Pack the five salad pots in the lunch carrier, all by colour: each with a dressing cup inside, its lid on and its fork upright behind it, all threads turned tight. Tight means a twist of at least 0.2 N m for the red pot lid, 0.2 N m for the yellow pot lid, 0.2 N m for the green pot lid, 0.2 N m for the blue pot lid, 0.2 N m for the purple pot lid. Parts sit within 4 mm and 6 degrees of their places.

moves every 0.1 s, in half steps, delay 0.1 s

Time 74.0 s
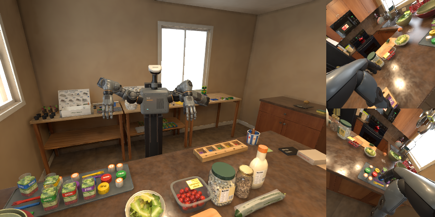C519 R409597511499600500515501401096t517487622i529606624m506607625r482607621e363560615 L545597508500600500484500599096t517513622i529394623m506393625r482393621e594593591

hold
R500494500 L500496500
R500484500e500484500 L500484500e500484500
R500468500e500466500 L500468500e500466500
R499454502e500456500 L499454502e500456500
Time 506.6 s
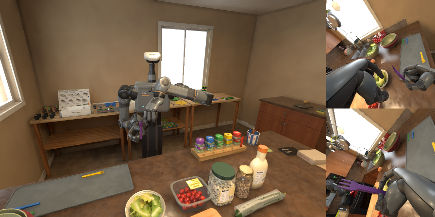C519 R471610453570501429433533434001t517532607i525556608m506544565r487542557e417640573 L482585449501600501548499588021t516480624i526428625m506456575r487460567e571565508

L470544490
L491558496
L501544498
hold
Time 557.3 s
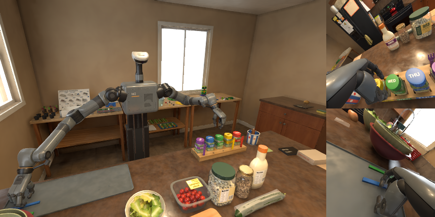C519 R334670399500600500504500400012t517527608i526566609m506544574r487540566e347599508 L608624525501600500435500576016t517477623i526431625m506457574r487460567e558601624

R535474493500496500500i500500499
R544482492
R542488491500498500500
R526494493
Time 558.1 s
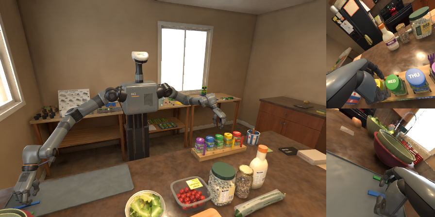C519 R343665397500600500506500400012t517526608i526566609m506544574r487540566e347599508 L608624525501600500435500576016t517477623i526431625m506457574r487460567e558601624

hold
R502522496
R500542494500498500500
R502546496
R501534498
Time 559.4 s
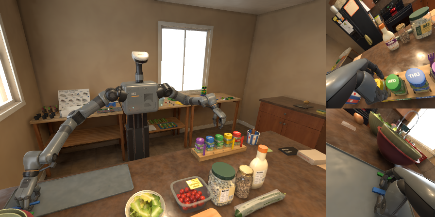C519 R343673396500600500507500400012t517527607i526566609m506544574r487540566e351602505 L608624525501600500435501576016t517477623i526431625m506457574r487460567e558601624

Rt500499501
Ri500500501
hold
hold
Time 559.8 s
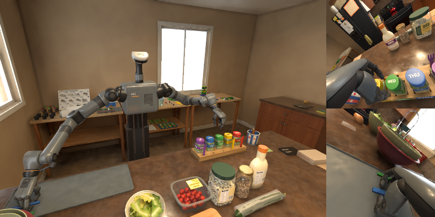C519 R343673396500600500507500400012t517527608i526566609m506544574r487540566e350602505 L608624525501600500435500576016t517477623i526431625m506457574r487460567e558601624

Rt500505500i500495500 Lt500503500i500497500
hold
Ri500495500
Ri500495500
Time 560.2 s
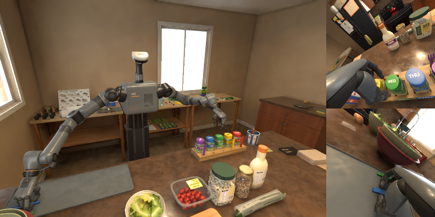C519 R343673396500600500507500400006t517530608i525562609m506544574r487540566e350602505 L608624525501600500435500576020t516479623i526428625m506457574r487460567e558601624

Ri500495500
Rt500501500i500495500
Rt500502500i500495500
Rt500499500i500499500
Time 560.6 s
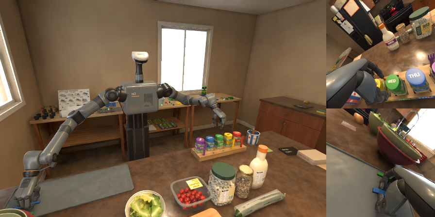C519 R343673396500600500507500400002t517532607i525557609m506544574r487540566e350602505 L608624525501600500435500576021t516479623i526428625m506457574r487460567e558601624

Rt500502499i500498498m500500498r500500498
Rm500500497r500500497
Rt501505499i500496499 L485498489500502500500
R500500500i500496499m500500497r500500497 L460494471500508500500
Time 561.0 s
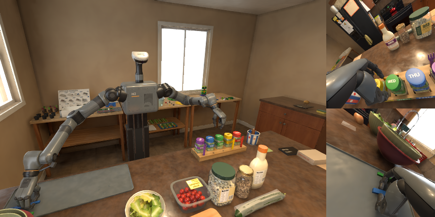C519 R343673396500600501507501400002t517532607i525556608m506544572r487540564e350602505 L608624525501600500435500576021t516479623i526428625m506457574r487460567e558601623

R498496499 L432488450500514500500
R498492499m500500497r500500497 L408484434500518500500
R498474499 L395482425500522500500
R500448500m500500497r500500497 L392484421500524500500
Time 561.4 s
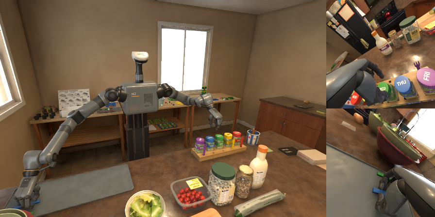C519 R343671396500600501507501400001t517533607i525556609m506544569r487540561e349601506 L592622513501600500444500583021t516479623i526428625m506457574r487460567e563599617

R516430504498492506500 L391484423500526500500
R536422513494480515500m500500497r500501498 L390482425499528502500e542474433
R564430522493468523500 L391482423499532502500e541476422
R595442532488458530500 L391482423499532502500
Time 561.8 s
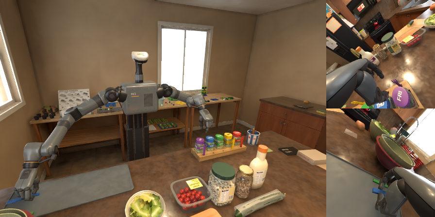C519 R348657398493600497517498401001t517533607i525556609m506544566r487541558e343594512 L569618496501600501461500592021t516479623i526428625m506457574r487460567e573594603

R616456539483452532500 L389484422499534502500
R625462542477446534500 L388484424499536502500
R626466545471442534500 L388482424497536501500
R626470547463438532500 L387482423497536501500
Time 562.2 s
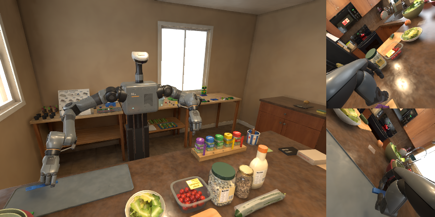C519 R372647406473593476552493415001t517533607i525556609m506544565r487541558e338591520 L546615480501600501485499599021t516479623i526428625m506457574r487460567e577594580

R625474549456432528500 L385482423499536502500
R621476547452428523500 L387482423499534502500
R617478546446428517500 L387482423499532502500
R617480546443428507500 L385482423499532502500
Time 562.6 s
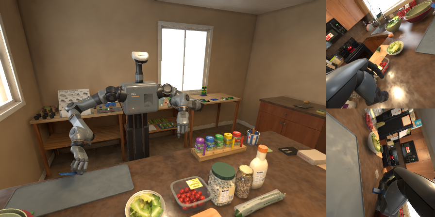C519 R399640415479573435588485455001t517533607i525556609m506544565r487541558e338596530 L523611463501600501509499600021t516479623i526428625m506457574r487460567e571596554

R616480543444430499500 L387482423499530502500
R615480541447430493500 L387484423499528502500
R616480539450434486500 L388484424499526502500
R617480537456438480500 L393486428499524502500
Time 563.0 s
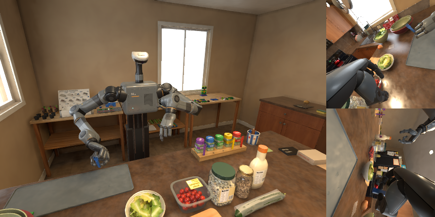C519 R422635423515546412597477505001t517533607i525556609m506544565r487541558e340601532 L503608449501600501528499596021t516479623i526428625m506457574r487460567e562594536

R619484536462442478500 L408498439497520501500
R622490535467446476500 L432520455497518501500
R624496535473454476500 L457542472498512504500
R624500535480464479500 L482558486498506504500
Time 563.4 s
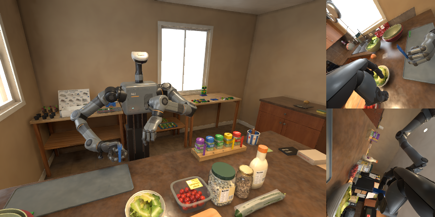C519 R448630432556515419581470551001t517533607i525556609m506544565r487541558e347609523 L484608435501600501542499591021t516479623i526428625m506457574r487460567e549590521

R612502533488476487500 L495550496
R591500526494488493500 L500526500
R557500519498496499500
R524500510
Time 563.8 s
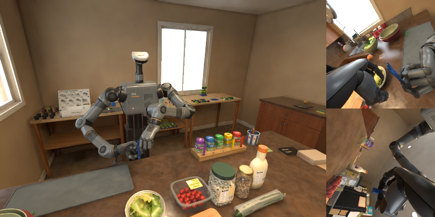C519 R473630440571500430566468568001t517533607i525556609m506544565r487541558e360620514 L482618434500600500544500590021t516479623i526428625m506457574r487460567e547594522

L497498501
hold
hold
R512502481497488501500t500504499i499495497m500501499r500501499 Lt500495500i499504500
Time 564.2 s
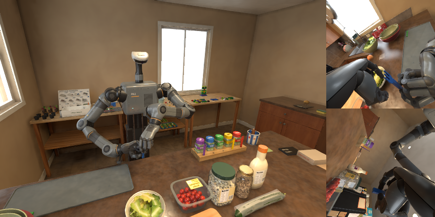C519 R475630440571500430567468568001t517533607i525556609m506544565r487541558e360620514 L481618434500600500544500590021t516479623i526428625m506457574r487460567e547594522

R523502466494480504500
R524500462495484502500i499494497m500501499r500501499 Lt500495500
R522502472t501505498m500500499 Lt500496500i499504500
R514500486 Lt500496500i499504500
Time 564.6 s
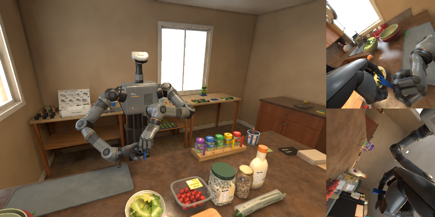C519 R479630435578499437560471575001t517533608i525556609m506545564r487542557e364617504 L481618434500600500544500590014t517475623i525431625m506457574r487460567e547594522

Li499504500
Lt500497500i499504500
Lt500496500i499504500
Lt500496500i499504500
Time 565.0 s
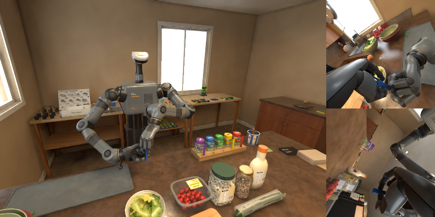C519 R481630434578499438560471575001t517533607i525556609m506545564r486543557e366618502 L481617434500600500544500590008t517471623i525436625m506457574r487460567e547594522

Lt500496500i499505500
Lt500496500i499505500
Lt500496500i499505500
Lt500499500i500501500
